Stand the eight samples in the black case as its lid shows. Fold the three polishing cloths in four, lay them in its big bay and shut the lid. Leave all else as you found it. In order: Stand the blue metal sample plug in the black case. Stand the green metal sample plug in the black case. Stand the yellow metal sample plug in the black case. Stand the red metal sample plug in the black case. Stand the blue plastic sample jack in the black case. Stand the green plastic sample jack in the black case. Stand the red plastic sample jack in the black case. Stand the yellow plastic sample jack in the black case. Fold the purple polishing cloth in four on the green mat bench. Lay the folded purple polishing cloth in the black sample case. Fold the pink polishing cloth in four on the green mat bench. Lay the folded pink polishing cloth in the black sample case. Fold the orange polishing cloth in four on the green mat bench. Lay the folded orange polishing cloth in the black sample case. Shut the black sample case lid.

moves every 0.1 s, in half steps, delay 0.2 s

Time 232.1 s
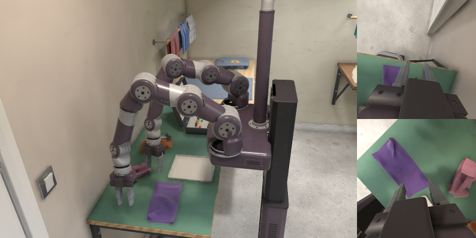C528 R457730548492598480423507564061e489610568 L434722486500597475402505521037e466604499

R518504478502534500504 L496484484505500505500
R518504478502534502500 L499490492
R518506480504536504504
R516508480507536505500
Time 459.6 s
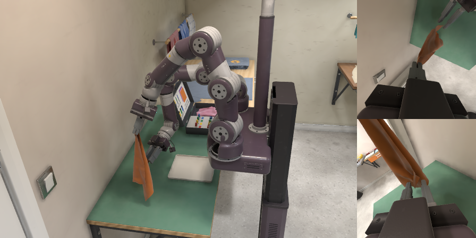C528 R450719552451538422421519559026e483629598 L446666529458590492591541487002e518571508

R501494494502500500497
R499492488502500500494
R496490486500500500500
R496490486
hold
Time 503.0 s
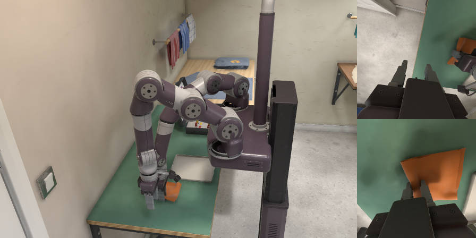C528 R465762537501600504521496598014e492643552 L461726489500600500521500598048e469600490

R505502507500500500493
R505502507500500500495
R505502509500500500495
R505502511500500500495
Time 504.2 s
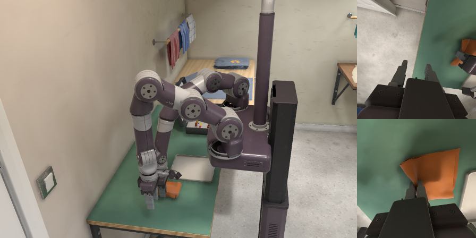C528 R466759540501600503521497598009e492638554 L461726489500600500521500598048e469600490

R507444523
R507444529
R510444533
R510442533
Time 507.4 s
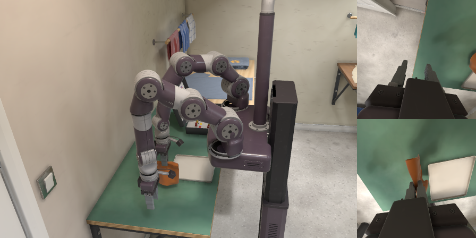C528 R470728557501600504521496598009e498608566 L461726489500600500521500598048e469600490

hold
hold
hold
hold
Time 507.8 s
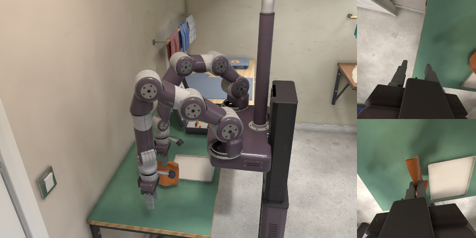C528 R470728557501600504521496598009e498608566 L461726489500600500521500598048e469600490

hold
hold
hold
R513486523
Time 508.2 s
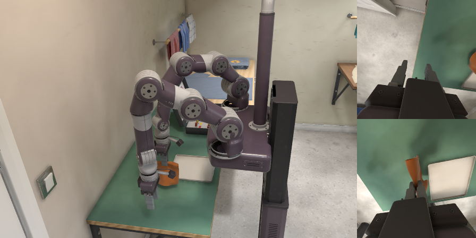C528 R470728557501600504521496598009e498608566 L461726489500600500521500598048e469600490

R524472546
R536460568
R544454581
R547456589
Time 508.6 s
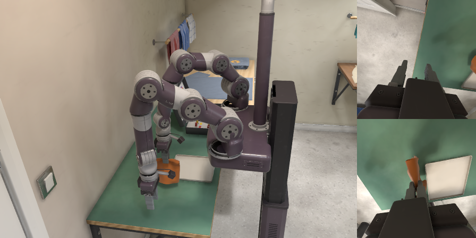C528 R473725563500600503521497598009e500602572 L461726489500600500521500598048e469600490

R545460593
R546466595504500498500
R546470597506500497500
R546476599508500497500
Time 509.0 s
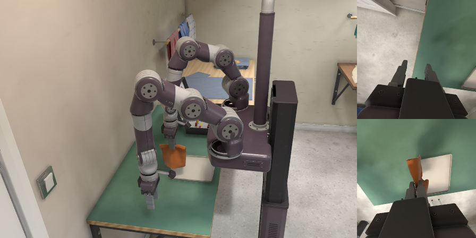C528 R482716581500600503521497598009e506593585 L461726489500600500521500598048e469600490

R546480601
R546484601508500499500
R546484601508500499500
R544486602510500497500
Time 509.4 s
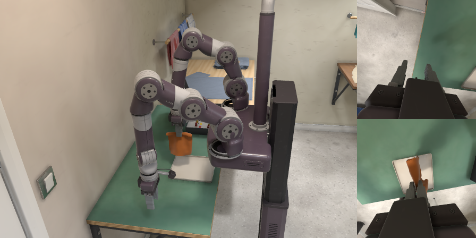C528 R491712602501600506521494598009e512588598 L461726489500600500521500598048e469600490

R544488602510500497500
R542490604510500497500 L502498500
R542492604510500497500
R541492606510500497500
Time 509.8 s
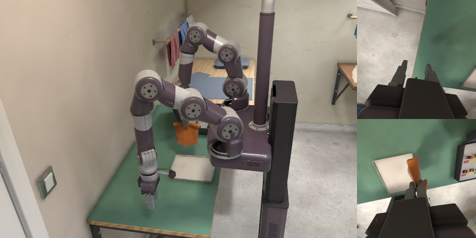C528 R500710623502599510521489597009e519587610 L461726489500600500521500598048e469600490

R539492606510500499500
R539492606512500499500
R539494606514500496500
R537494606514500496500
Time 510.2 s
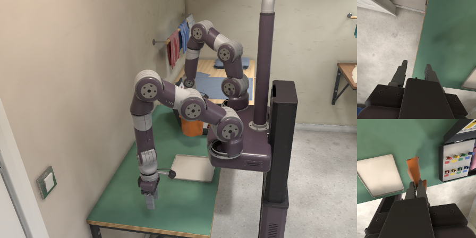C528 R508709644503599515521484597009e526587621 L461726489500600500521500598048e469600490

R537494608512500497500
R535496609514500496500
R535496609514500496500
R533496609514500496500
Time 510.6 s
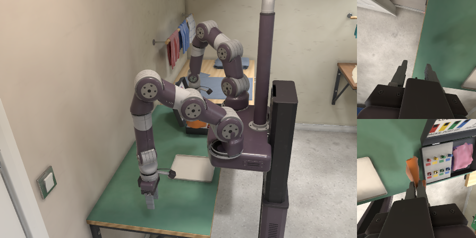C528 R515708666505597523520477595009e530590631 L461726489500600500521500598048e469600490

R533498609514500496500
R533498609516500496500
R533498609516500498500
R531498607516500498500
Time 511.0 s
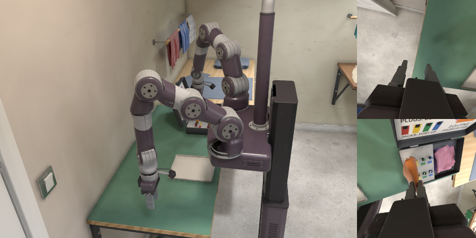C528 R522709688507595530520469593009e534595640 L461726489500600500521500598048e469600490

R530500603514500496500
R530500601514500496500
R528500599514500498500
R526500598512500499500
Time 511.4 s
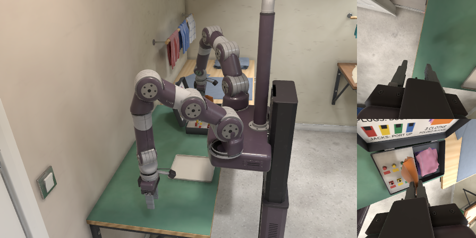C528 R528709710509592538519461590009e538602650 L461726489500600500521500598048e469600490

R525500596512500497500
R525502592512500497500
R523504590512500499500
R522506588510500499500
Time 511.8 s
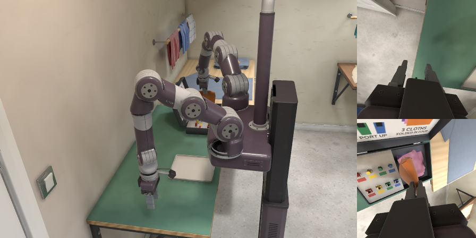C528 R533710730510589545519454587009e540611658 L461726489500600500521500598048e469600490

R520508586510500499500
R519514578508500499500
R516520569508500499500
R514522549
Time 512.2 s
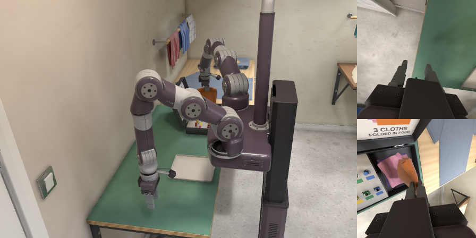C528 R537712748511586549518449584009e543623665 L461726489500600500521500598048e469600490

R507522527
R503512512
hold
hold
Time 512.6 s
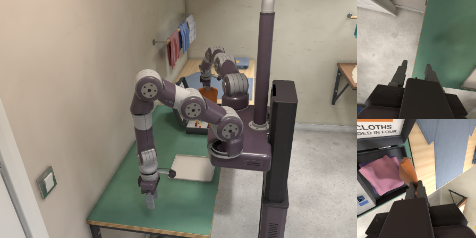C528 R539717757511585551518448583009e544633668 L461726489500600500521500598048e469600490

hold
hold
hold
R502496496
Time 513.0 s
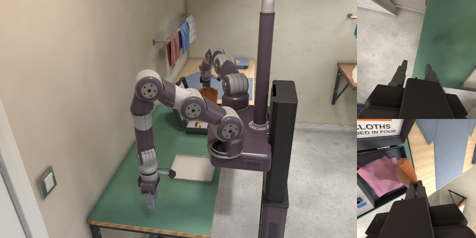C528 R539717757511585552518447583009e544634668 L461726489500600500521500598048e469600490

R501496494
hold
hold
hold
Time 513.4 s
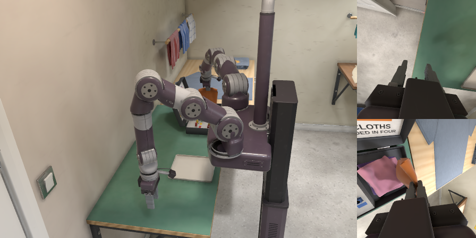C528 R539717757511585552518447583009e544633668 L461726489500600500521500598048e469600490

hold
hold
hold
R502498498
R502510496
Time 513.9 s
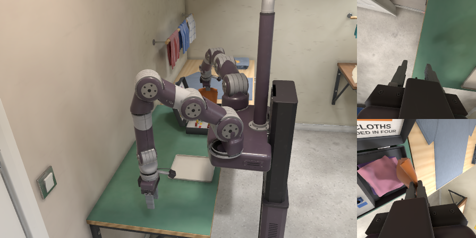C528 R539717757511585552518447583009e544633668 L461726489500600500521500598048e469600490

R499522494
R499534488
R498540480
R494538468
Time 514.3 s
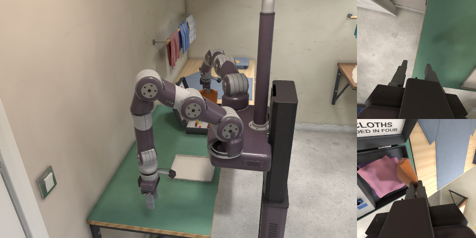C528 R538722756511585552518447583009e543636669 L461726489500600500521500598048e469600490

R491530461
R491528455498498500500
R493532455496500500500
R495532456494500501500
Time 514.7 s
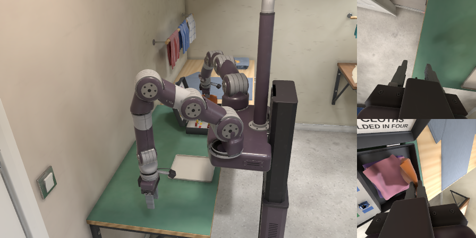C528 R537730749511585552518447583009e542636667 L461726489500600500521500598048e469600490

R493534457494500503500
R493534459494500503500e492504499
R493534461492500501500
R494536462492500501500
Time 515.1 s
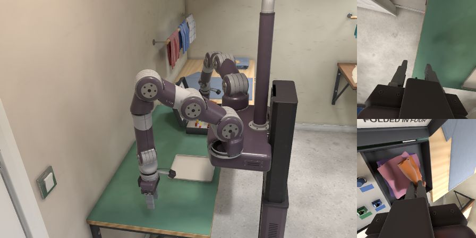C528 R535737741510587548519450585009e540637666 L461726489500600500521500598048e469600490

R494538464492500503500
R496536468492500503500
R496534470492500501500
R497526476492500501500
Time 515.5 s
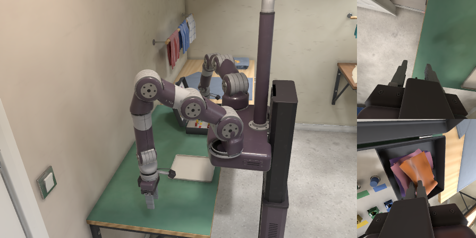C528 R534745734509590543519456588009e539640666 L461726489500600500521500598048e469600490

R498516484
R499508490498500502500
hold
hold
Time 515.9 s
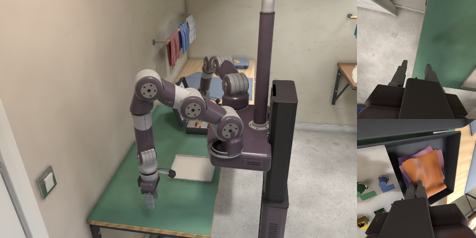C528 R533750731509591540519459589009e539643666 L461726489500600500521500598048e469600490

hold
R502496498500500500510
R502498498500500500503
R502498498500500500504
hold
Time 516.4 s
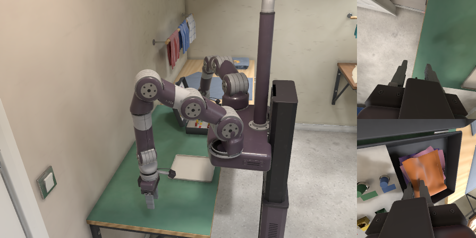C528 R533750731509591540519459589014e539643666 L461726489500600500521500598048e469600490

hold
hold
R502496498500500500511
hold
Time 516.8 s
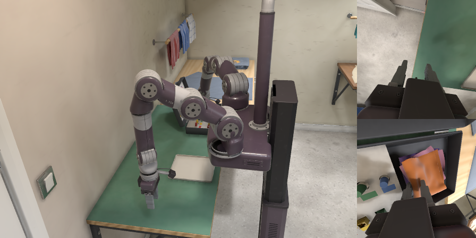C528 R533750731509591540519459589023e539643666 L461726489500600500521500598048e469600490

hold
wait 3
R499486492
R498472486498500500500
R498458482494500501500
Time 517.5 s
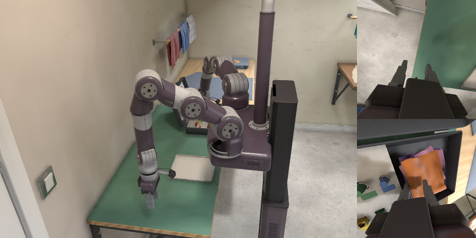C528 R533750731509591540519460589034e539642666 L461726489500600500521500598048e469600490

R497448478490500503500
R499438478486500504500
R501432478482500504500
R500440480480500504500
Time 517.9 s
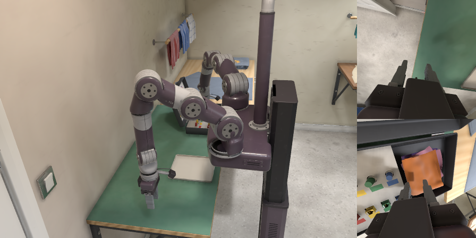C528 R532741727508593535520464591034e539631666 L461726489500600500521500598048e469600490

R500452484484500504500
R501474490490500501500
R501490494
hold
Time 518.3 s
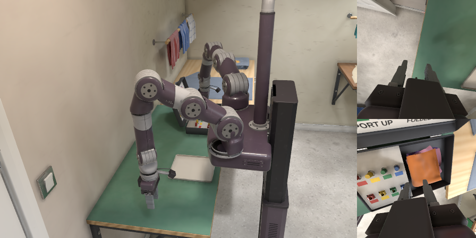C528 R532730724505597525520475595034e540622665 L461726489500600500521500598048e469600490

hold
R494478497500508504500
R487458493501518506500
R479440490503528508500
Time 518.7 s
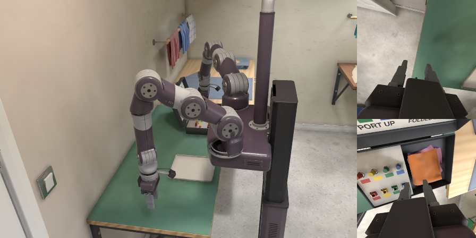C528 R532730723505597524521476595034e540621665 L461726489500600500521500598048e469600490

R475432489505532509500
R471428489505534511500
R471430491503534512500
R467434494505534511500
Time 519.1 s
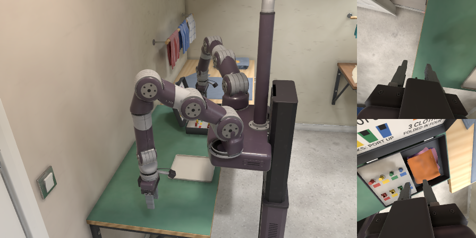C528 R527717722504597525541475588034e538611660 L461726489500600500521500598048e469600490

R465440494505534511500
R465444494506534513500
R463448494508534513500
R463450496509534511500
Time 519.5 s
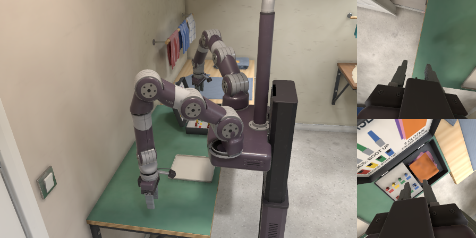C528 R520704721503596528563476574034e535603655 L461726489500600500521500598048e469600490

R462452499509534511500
R462454499509532511500
R462458499511532511500
R462464500511532511500
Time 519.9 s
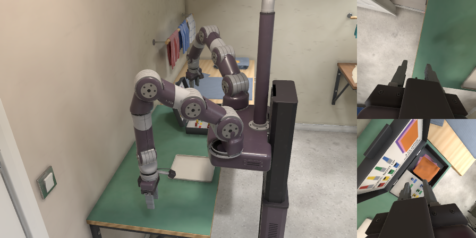C528 R511693720502594535583479552034e532598650 L461726489500600500521500598048e469600490

R464468502513530509500
R464472502513530507500
R464478502513528507500
R464484504511528507500
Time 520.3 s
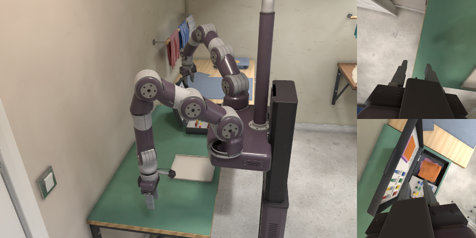C528 R504687721505591541592480533034e528597646 L461726489500600500521500598048e469600490

R466490504511526505500
R466496506512526503500
R467502510512526503500
R465512512512524501500
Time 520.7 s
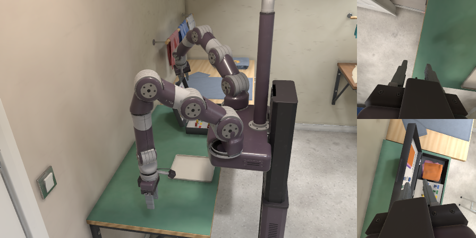C528 R495685722511587548598482509034e522600645 L461726489500600500521500598048e469600490

R463518512510522501500
R463520512510524499500
R467520514512522499500
R471518511510518499500
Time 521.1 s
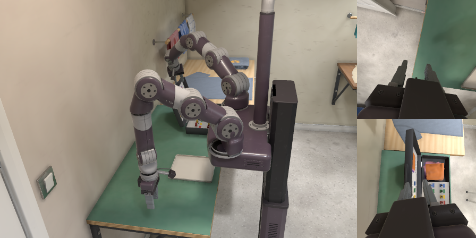C528 R488688725519584551598483493034e514610647 L461726489500600500521500598048e469600490

R481510506508512499500
R490504501504506500500
hold
hold
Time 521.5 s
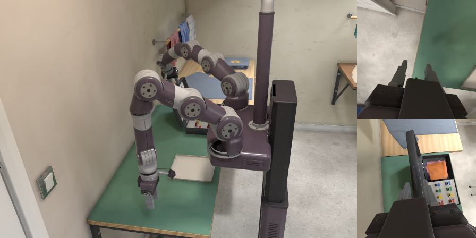C528 R482691727526581553596482480034e509618648 L460726489500600500521500598048e469600490

hold
R504504504500500500497
R507512511500500500493
R510520519
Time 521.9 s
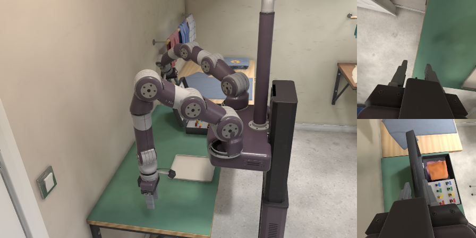C528 R482691727526581553596482479033e509619648 L461726489500600500521500598048e469600490

R511520521500500502497
R510518517
R507512511
R505504505502500500500
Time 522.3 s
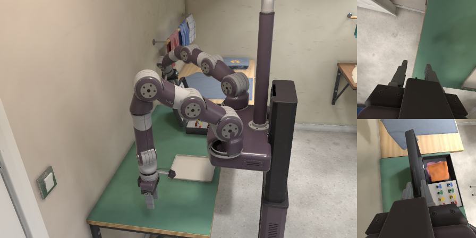C528 R484696731526581553596483479024e510624651 L461726489500600500521500598048e469600490

hold
hold
R502498498500500500495
R502498498
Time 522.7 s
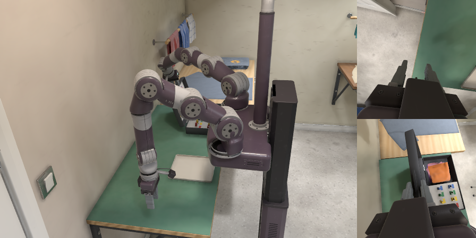C528 R484697733526581553596483479024e510626652 L461726489500600500521500598048e469600490

R502498498500500500495
hold
R502496498500500500496
hold
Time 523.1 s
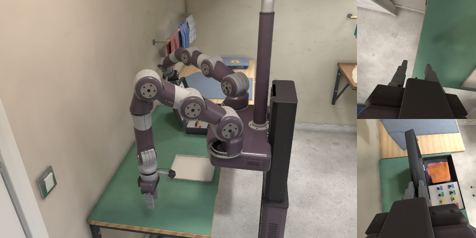C528 R484697733526581553596482479014e509626652 L461726489500600500521500598048e469600490

R502496498500500500497
hold
hold
hold
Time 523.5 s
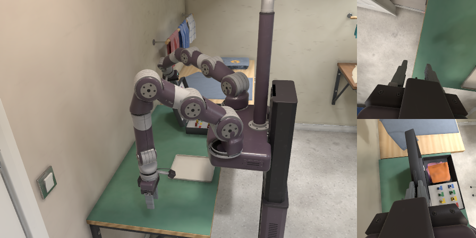C528 R484697733527581553596482479009e509626652 L461726489500600500521500598048e469600490

R510494497
R519490494
R529486491
R533486490500500504500
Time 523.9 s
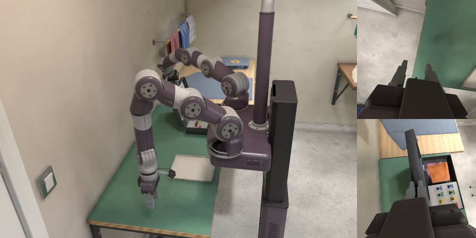C528 R485697732527581553596481479009e510624652 L461726489500600500521500598048e469600490

R537486490503500510500
R539488489504500514497
R541488489504500520500
R539490489502500520500
